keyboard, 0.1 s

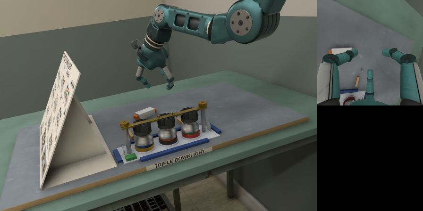R -26 265 926, 10 87 48, 98 -17 11, 68, tips 0 -42 153, 37 21 152, -37 21 152. Base. Camera 1219, -4 36 93, 99 11 0

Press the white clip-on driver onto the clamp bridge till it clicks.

> a3 f1 w3 i4 q6 l3
